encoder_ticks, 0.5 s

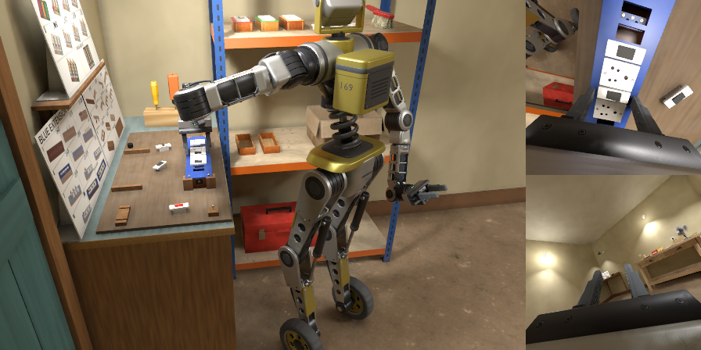R joints -21 21 -79 39 96 -102 28, -292 -202 781, -84 22 49, 12 97 -22, 40. L joints 48 77 -64 116 -104 80 3, 353 347 909, 0 -1 -100, 57 82 -1, 65. Torso joints 465. Base. Camera -746 1095 1504, 63 -62 -47, -70 -72 -1
1811,2290,1152,2489,3144,889,2368,40,2599,2928,1317,3371,865,2959,2086,65,465,0,0,2048

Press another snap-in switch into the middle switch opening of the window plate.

1812,2289,1152,2487,3144,889,2367,40,2607,2939,1327,3385,874,2971,2088,32,465,0,0,2048
